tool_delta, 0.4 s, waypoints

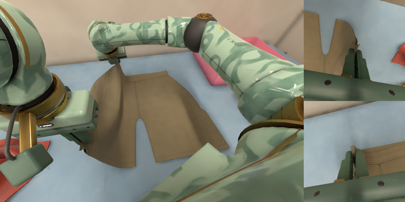R -167 354 520, -7 80 59, 98 -4 17, 8. L -146 262 102, 1 100 0, -98 1 -17, 3. Base. Head -35 52. Camera 485, 0 79 61, 100 0 0

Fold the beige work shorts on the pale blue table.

R507529491502502502497 L500453476498500500498 B500500500
